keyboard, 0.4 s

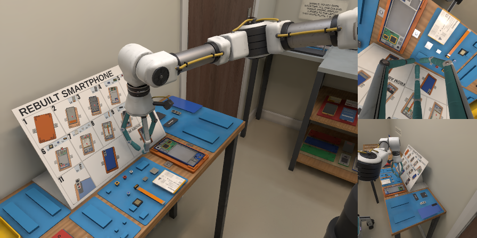R -108 546 678, -2 100 5, -59 3 -81, 14, tips 0 -14 198, 11 7 198, -11 6 199. Base. Camera 612, 1 54 84, 100 -1 0

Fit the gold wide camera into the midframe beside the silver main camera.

> a37 f9 s67 k2 l1 z2 thumb 0 -1 1 index 2 1 1 middle -2 1 1
